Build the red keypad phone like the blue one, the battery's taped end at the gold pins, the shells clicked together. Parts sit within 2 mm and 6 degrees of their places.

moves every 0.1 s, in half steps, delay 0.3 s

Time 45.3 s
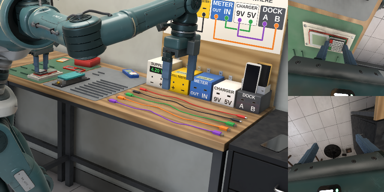C519 R530586531500600500559500580110e471549487 L392642731499600505442503418041e330546715

L501502492
hold
L500502497497500500500
L500502497492500499500
L500504497490500497500
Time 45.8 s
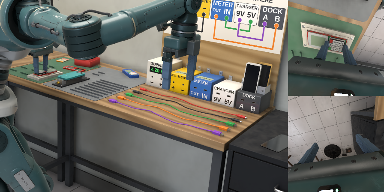C519 R530586531500600500559500580110e471549487 L392642730499600505443504418041e331546715

L500504500492500499500
L498504501494500499500
L500504503
hold
hold
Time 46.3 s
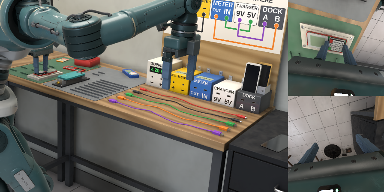C519 R530586531500600500559500580110e471549487 L392642730500600500442500418041e331546716

L500504503500500500510
L500504503500500500508
L498502501
hold
L500492500
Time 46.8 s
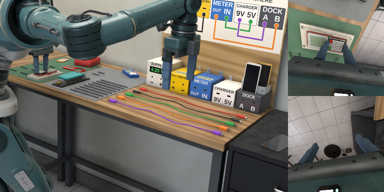C519 R530586531500600500559500580110e471549487 L392643730500600499442499418046e331547716

L500476500
L509460511500500500515
L519448528
L537456552500498500500
L554478574500496500500
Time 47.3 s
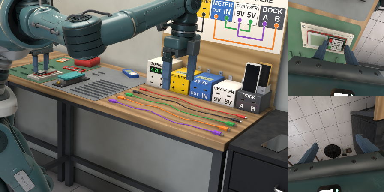C519 R530586532500600500559500580110e471549487 L392640730500600499442499418049e330546715

L564496587500494500500
L568502592
L568502592503496500500
L568500592503494500500
L560506585503494500500
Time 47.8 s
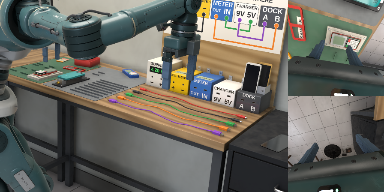C519 R530586532500600500559500580110e471549487 L403632746500600499445499417064e338549721

L549516571e575516523
L535524549503498500500
L519528528
L506526511
L501512504502500499500
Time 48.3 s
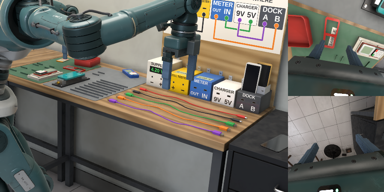C519 R530586532500600500559500580110e471549487 L420633769500600499448499415064e360556730

hold
hold
hold
hold
L502516496500500500494
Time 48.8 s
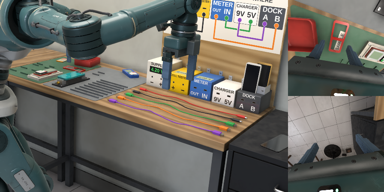C519 R530586532500600500559500580110e471549487 L423638773500600500449500414064e366558731

L502530493500498500500
L504536492498498501500
L504534495
L502528496
L500520497
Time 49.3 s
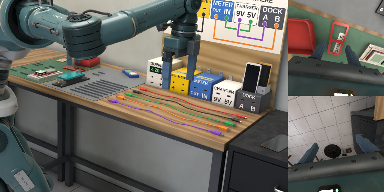C519 R530586531500600500559500580110e471549487 L423642772500600500449500414058e366559731

L500512500
hold
hold
L500498500500500500460
L500498500500500500460
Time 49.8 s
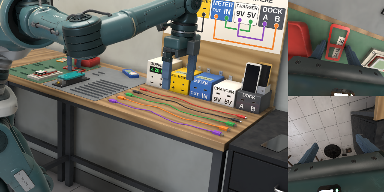C519 R530586532500600500559500580110e471549487 L424648771500600500449500414058e369561731

L500500500500500500460
L500500500500500500490
L500500500500500500490
L500500500500500500490
hold
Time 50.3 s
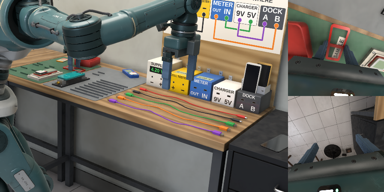C519 R530586532500600500559500580110e471549487 L424647771500600500449500414047e369561731

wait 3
L500484500
L500464500
L496440495500506500500
L490430487500516500500
L478446471500540500500
L466472456500562500500
L458490449500572500500
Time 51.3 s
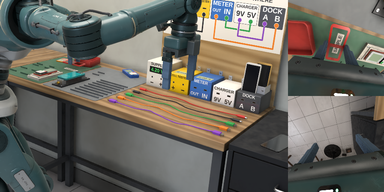C519 R530586532500600500559500580110e471549487 L423638770500600500446500416047e366559731

L457498447498572501500
L459500446498572501500
L459500446498572501500
L457498447498572501500
L457500447497572500500
